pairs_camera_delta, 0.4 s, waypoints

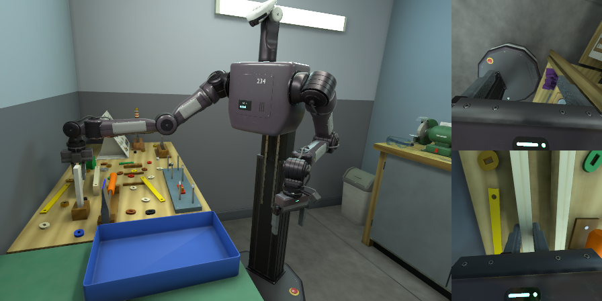R -620 112 1079, -5 97 26, 91 -6 41, 19. L 216 261 877, -5 96 26, -87 9 -48, 110. Base. Camera 1252, 5 -97 -26

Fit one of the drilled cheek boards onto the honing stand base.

R: position x=+13 y=-82 z=-23 rotation rx=-0.2 ry=+0.2 rz=+0.0 grip=-19 | L: position x=+3 y=-63 z=-17 | base forward=+0 left=+0 turn_left=+0.0
